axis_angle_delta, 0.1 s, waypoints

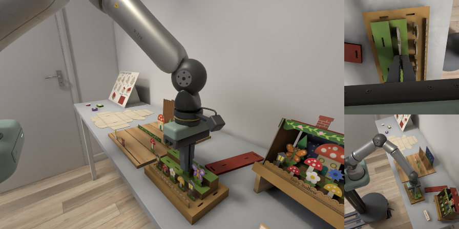R 494 -326 65, 0 0 -100, -100 0 0, 4. Base. Camera 251 -586 315, 58 76 -30, 80 -61 -1

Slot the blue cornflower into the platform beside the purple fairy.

position: 0.0 0.0 0.4; rotation: 0.08 0.18 0.98 0.6; gripper: 1.3
base: 0.0 0.0 0.0
